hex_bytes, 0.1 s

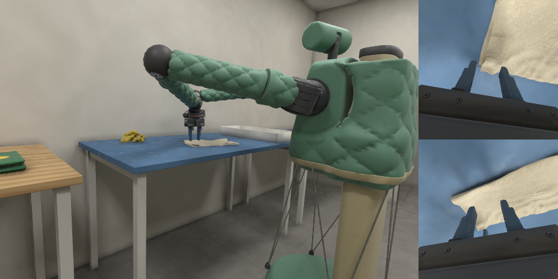R -75 147 1524, 9 97 -20, 92 -1 39, 45. L -78 193 1370, 3 100 2, 85 -4 53, 42. Base. Camera 1040, 1 14 99, 100 -4 0

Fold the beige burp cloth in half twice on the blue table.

7FA75B85D7DC8027AA9F37FF80381B8008008009D3800800800
